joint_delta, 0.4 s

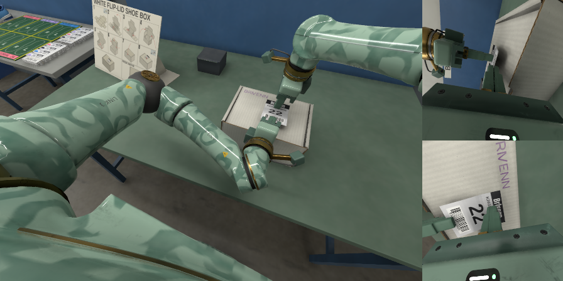R joints 110 -1 -117 54 136 -81 -19, 613 4 129, 10 7 -99, 99 4 10, 0. L joints 82 15 -109 115 31 -123 59, 525 7 135, 98 -6 -20, -20 -1 -98, 0. Torso joints 279. Base. Head 25 55. Camera 155 30 503, 52 24 -82, 42 -91 0

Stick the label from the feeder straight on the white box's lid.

R494499499496497504496500 L499500501501498499503515 B500500500
